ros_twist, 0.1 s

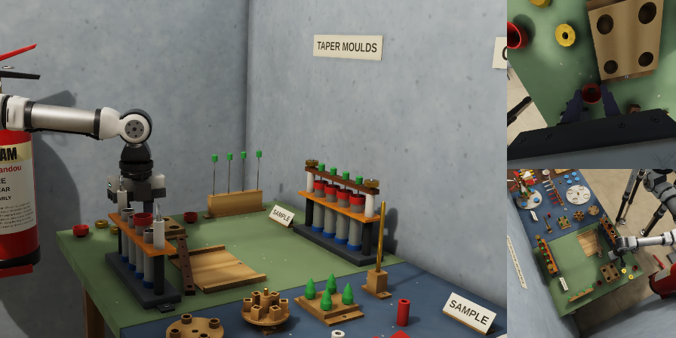R 692 30 835, 0 0 -100, 85 -52 0, 32. Base. Camera -181 -710 1237, 86 46 -23, 48 -88 3

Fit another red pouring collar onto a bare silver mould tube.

twist: {linear: {x: -0.002, y: -0.004, z: 0.202}, angular: {x: 0.00, y: 0.00, z: 0.00}}
gripper: {position: 0.022}
cmd_vel: {linear: {x: 0.000, y: 0.000}, angular: {z: 0.00}}
